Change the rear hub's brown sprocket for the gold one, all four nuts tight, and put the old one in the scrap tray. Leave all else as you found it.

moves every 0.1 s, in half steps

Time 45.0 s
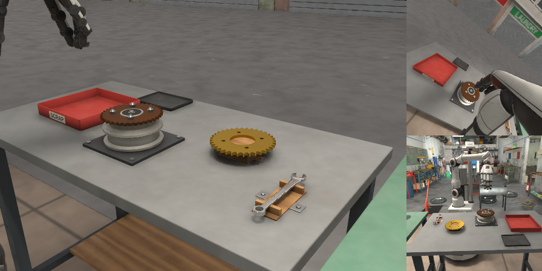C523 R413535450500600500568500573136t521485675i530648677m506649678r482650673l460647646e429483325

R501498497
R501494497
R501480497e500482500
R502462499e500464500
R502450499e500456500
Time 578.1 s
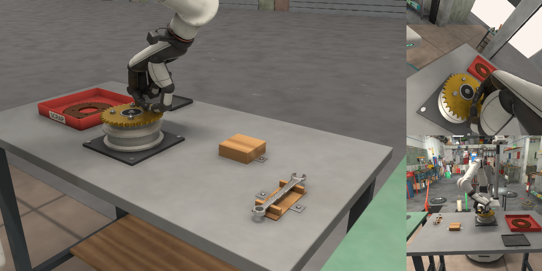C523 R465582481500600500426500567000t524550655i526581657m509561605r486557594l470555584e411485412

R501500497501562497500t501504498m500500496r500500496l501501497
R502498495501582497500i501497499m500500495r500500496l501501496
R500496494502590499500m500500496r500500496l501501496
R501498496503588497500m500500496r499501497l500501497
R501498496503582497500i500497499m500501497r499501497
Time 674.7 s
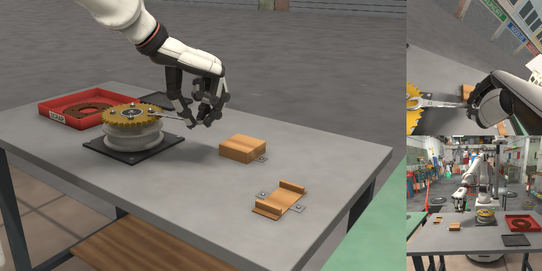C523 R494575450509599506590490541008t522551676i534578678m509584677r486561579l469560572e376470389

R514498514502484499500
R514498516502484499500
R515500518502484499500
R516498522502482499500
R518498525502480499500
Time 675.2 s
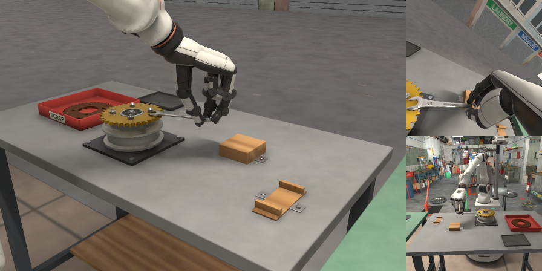C523 R499575456508599507582490556008t522551676i534578678m509584677r486561579l469560572e383471391

R518498527500476500500
R518498532500474500500
R519498540502470499500
R520498548502464499500
R520498556503456501500t503526490m499490496
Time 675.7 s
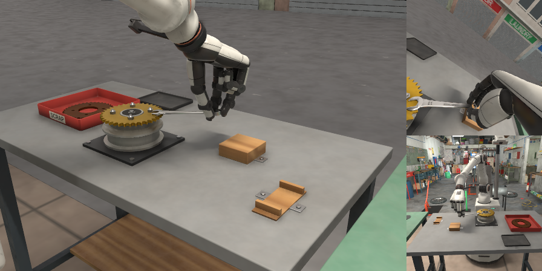C523 R504575466506600508564490577008t522551676i534578678m509584677r486561579l469560572e395475396

R518498566503452501500
R511498564502454499500
R504498558504458499500
R499504545504466501500
R498508535503472501500
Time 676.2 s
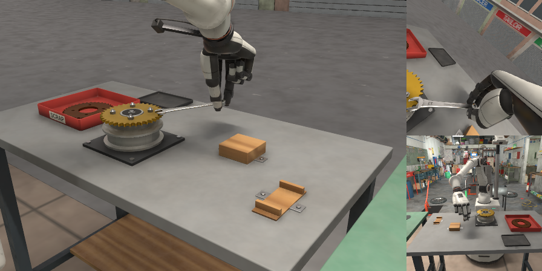C523 R507575481503599510530490595008t521552676i534578678m508584677r486561579l469560572e411483403

R498510518503484501500
R499508504
hold
Rt503520493i496487494m500493497
Rt503517494i496488495
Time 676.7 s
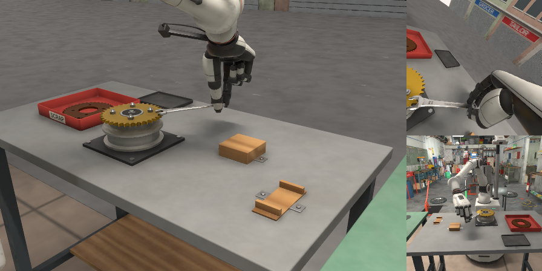C523 R506577485501599511521489597008t521552676i534578678m508584677r486561579l469560572e414485405

hold
R497498499
hold
hold
R495498498
hold
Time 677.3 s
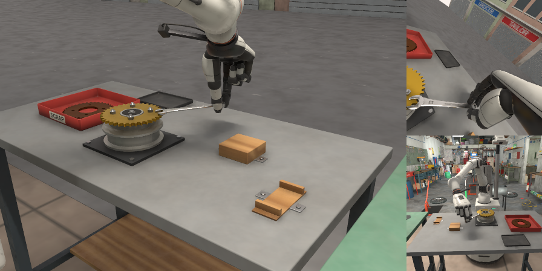C523 R506578485501599511521489597009t521551676i533579678m508584677r486561579l469560572e414485405

hold
hold
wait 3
R503496508500502500500
R504496516499506503500
R497498516499506503500t503518494m501494498
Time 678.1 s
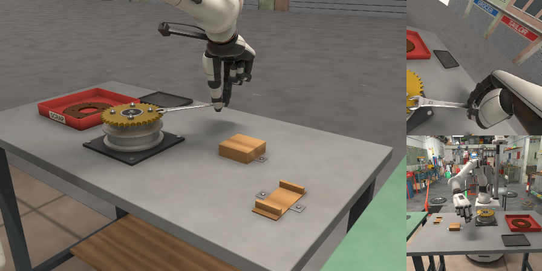C523 R506577486501599511522489597009t521551676i533579678m508584677r486561579l469560572e414485406

R493498511500504500500
R493498505
hold
hold
hold
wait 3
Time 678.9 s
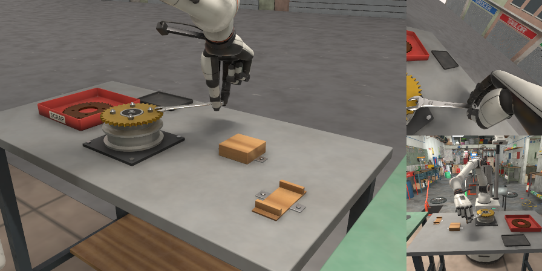C523 R506577488500599510525490596009t521551676i533579678m509585678r486561579l469560572e413485406

R498498501500502500500
R498498501500504500500
R495498498500504500500
R492496496
R490496497
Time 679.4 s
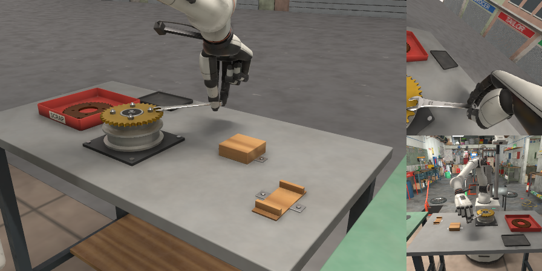C523 R505577488500599510527490596009t521551676i533579678m509585678r486561579l469560572e412484406

R491498499
R492498501500502500500
R494498502i498488496m500493497
R494498506500498500500
R492498513500492500500
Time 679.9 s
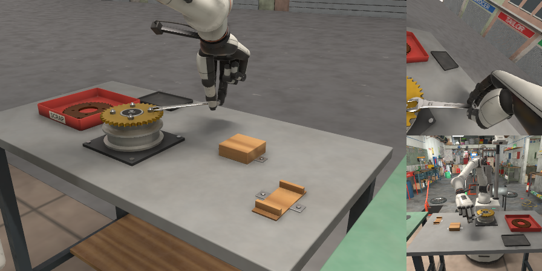C523 R503577489501599510526490596009t521551676i534579678m509585678r486561579l469560572e411484406

R490498519500486500500t504520493m499492496
R489500521501482502500t505523492i497486495m499490496
R487500522501480502500t505525491i496485494m499488495
R487498522500480500500t505526490i496484493
R485498518500482500500
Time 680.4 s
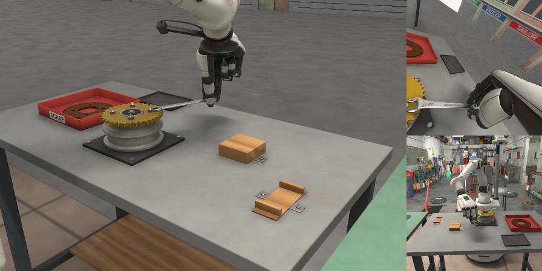C523 R501577495499599510512490599008t520552676i534579678m508585678r486561579l469560572e415487409

R488498513500484500500
R491500503
hold
R497496497t505523492i496485494m500489496
Rt505517495i497488496m500492497
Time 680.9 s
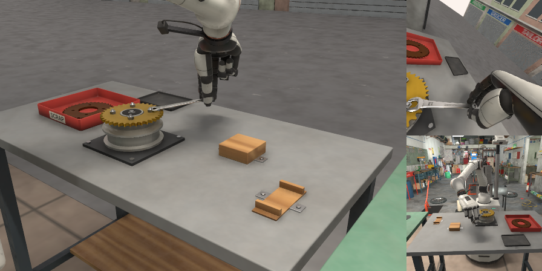C523 R499577496499600510505490599008t521552676i534579678m508585678r486561579l469560572e416488410

R499498498
Rt505518494
Rt505521492i497487494m500491496
Rt505524491i496485494m500490495
Rt505527490i496484493m500488495
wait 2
Rt506526490
Rt505523491i497485494m500490495
Rt505518494i497488496m500492497
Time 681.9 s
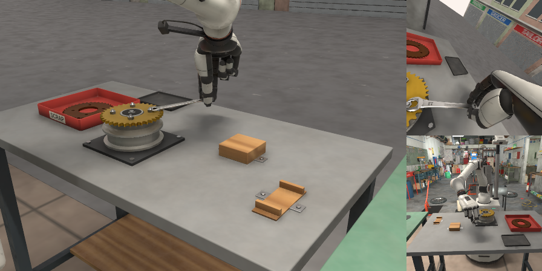C523 R500577496498599510505490599008t521552676i534579678m508585678r486561579l469560572e417488410

Rt505521493i497487495m500491496
R497498497t504518494i497488495m500492497
R493498492t505521493i497486495m500491496
R490500491t505519493i497487495
R490502491t504518494i497488496m500492497
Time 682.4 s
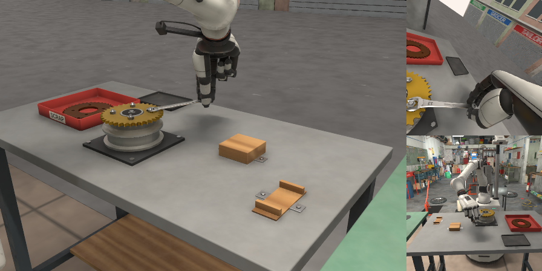C523 R498578495498599510505490599009t522552676i535579678m509585678r486561579l469560572e416487410

R494502489500504500500t504518494i496488495
R501498485500510500500
R504496482500514500500t505519493i496487495m499491496
R504496482500514500500t505522492i497486494m499490495
R502498482500514500500t505518494i497488495m500492496
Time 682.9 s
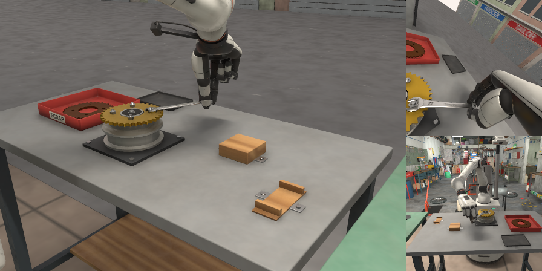C523 R499578492499599510515490598009t521553675i534580678m508586678r486561579l469560572e413485407

R504498482500512500500t505520493i497486494m500490495
R503498484500508500500t505521492i496483493m500487494
Rt506523491i495481492m499484493
hold
hold
R503498486497506499500
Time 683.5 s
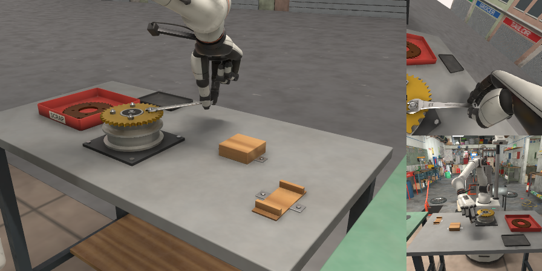C523 R499578491499599511519489598008t521555675i534581678m508588678r486561579l469560572e411483406

R504498482497508499500
R505498483499506498500
hold
hold
hold
R505498485498504501500
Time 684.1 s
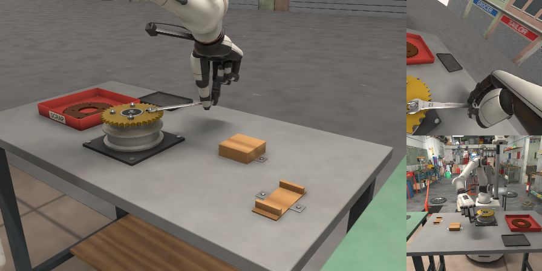C523 R499578489500599511523489597008t521555675i534581678m508588678r486561579l469560572e410483405

R506498481498508501500
hold
hold
hold
R503498484499506498500
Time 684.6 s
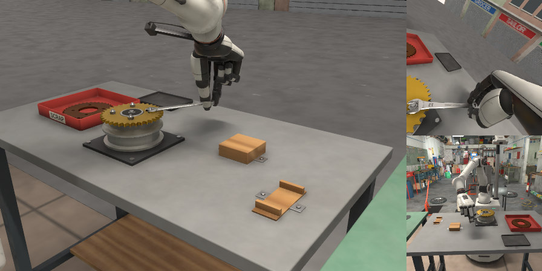C523 R500578488500599511526490596008t521555675i534581678m508588678r486561579l469560572e409482405

R504498482499508498500
R504498482
hold
Rt507521492i496480492m500483493
hold
hold
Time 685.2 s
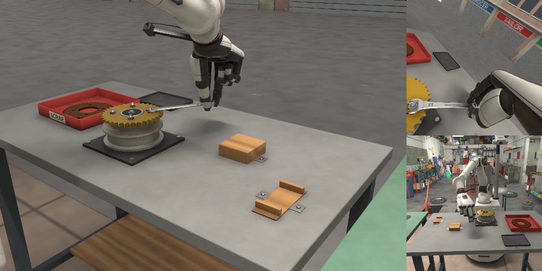C523 R500578487500599511528489595008t521555675i534581678m509588678r486561579l469560572e408481404

R503500484498506501500
R504500482498508501500
R502498482
hold
R502500489497502499500
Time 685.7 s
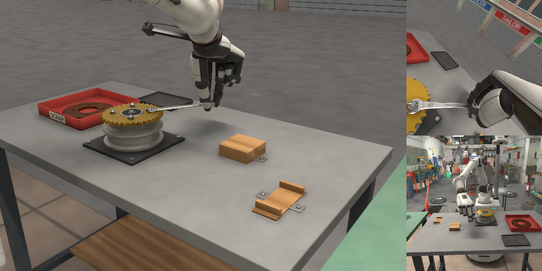C523 R500578486500599511531489594008t521555675i534581679m509588679r486561579l469560572e407481404

hold
hold
R503500484500504500500
R503500480500508500500
hold
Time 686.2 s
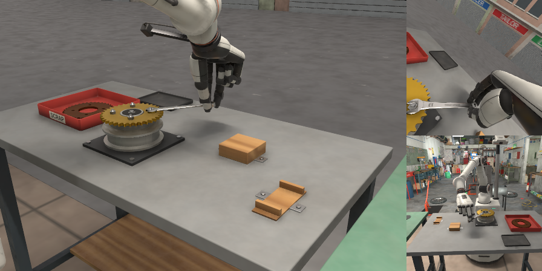C523 R500578485501599512534489593008t521555675i534581679m509588679r486561579l469560572e406480403

hold
R502498489
Rt507520493m499482492
R502498489497502499500
R503500484497506499500
R501498480498508501500
R502498482
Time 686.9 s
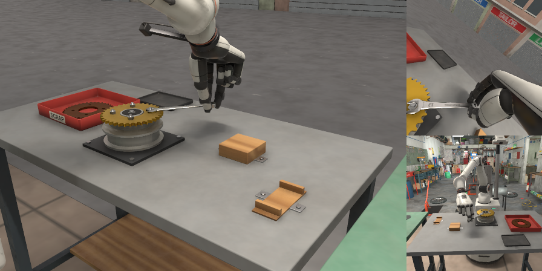C523 R500578484501599511537489592008t521555675i534581679m508588679r486561579l469560572e405480403

hold
hold
hold
R501500485499504498500
R502500482499508498500
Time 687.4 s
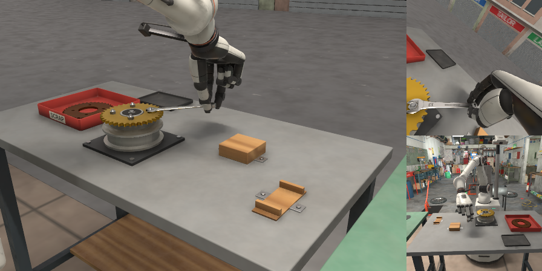C523 R500578483502599511538489592008t521555675i534581679m508588679r486561579l469560572e405479402

R502498482
hold
R502500489498502501500
hold
hold
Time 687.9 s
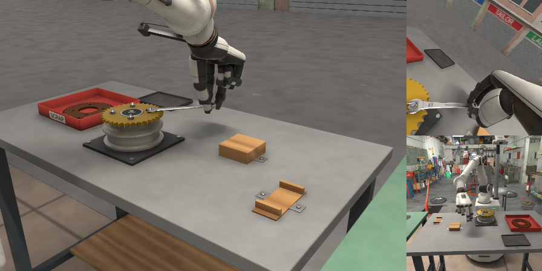C523 R501578483502599511541489591008t521555675i534581679m508588679r486561579l469560572e404479402

R501498485497504499500t508520492i495479491
R501498480497508499500
hold
hold
hold
R501500485500504500500
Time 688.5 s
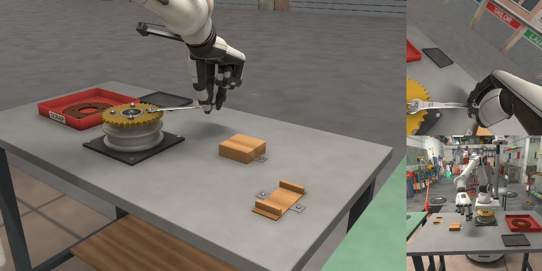C523 R501578482502599511543489590008t521555675i534581678m508588679r486561579l469560572e403478401

R500500481500508500500
hold
R501500485t503522491i496482494m500483493
hold
hold
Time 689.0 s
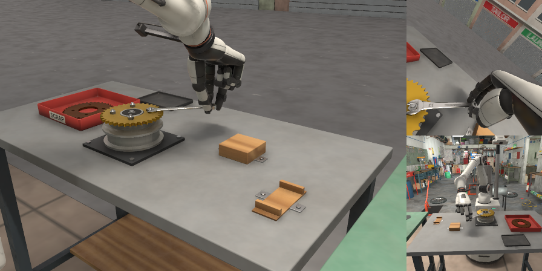C523 R500578481502599511546489588008t521558674i535583679m509590679r486561579l469560572e402478401

R503498484497504499500
R502500482i495480492m498480491
R502500482498504501500
hold
hold
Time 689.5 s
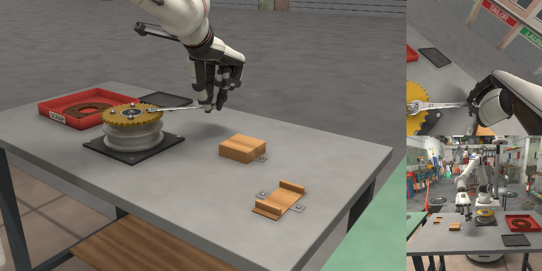C523 R500578480502599511548489587007t521559673i536584680m508591680r486561579l469560572e401478401

R502500495497494499500
R501500504497486499500
R503500509497484499500i495480493m500481492
R502500512500486500500
R504498511500490500500t503522491i495482494m500485494
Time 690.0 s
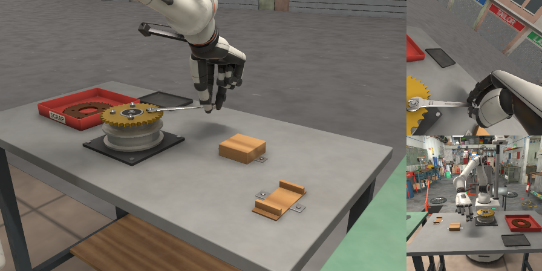C523 R501578482502599510538490592007t521556674i536582679m508587678r486561579l469560572e405479402

R505498507
R508498504500498500500
R508498504t503521492i496485495m500488495
R510498503t502515495i497488496m501490496
R510498503
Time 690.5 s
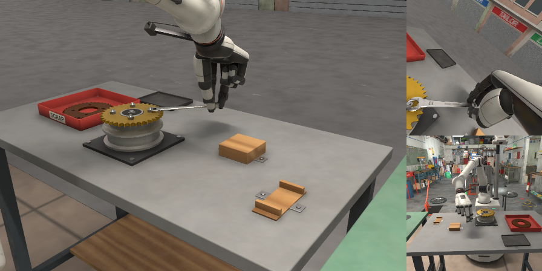C523 R503578484501599510536490593007t521556674i535582679m508587679r486561579l469560572e408481404

R512496504
R514494503501500497500t502516494i497489496m500490496
hold
hold
hold
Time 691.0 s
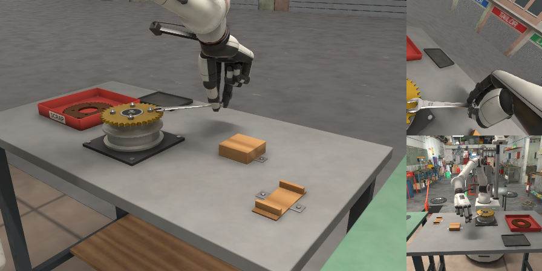C523 R505577485502599511536490593008t521555675i535582679m509588679r486561579l469560572e409482404

R497480499
R497462497500502500500
R500448483500512500500t502518493i497489496
R502448465500524500500t502517494i497490496
R506464447500536500500t502519493i497489496
